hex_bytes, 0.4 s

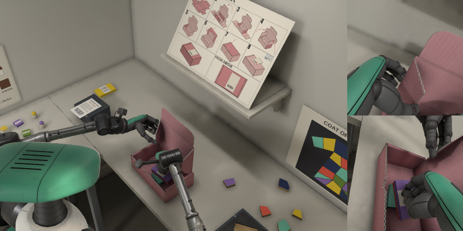R -37 1115 886, 0 100 -3, -18 3 98, 0, tips 19 65 109, 20 68 123, 5 53 120, -12 68 121, -27 70 109. L -55 1038 1020, 79 54 -28, -33 1 -94, 54, tips 16 -6 124, 21 -74 126, 4 -77 125, -13 -72 122, -27 -74 110. Base. Camera 1972, 0 68 74, 100 0 0

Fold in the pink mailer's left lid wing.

800800800800800800CDD7CD63A8C480984E8537F788C8408007F28007FE7F48007C77C87738008008009D38236D477D7F88BF7BB80787B7DD8008248008008238007FF7FE7FD
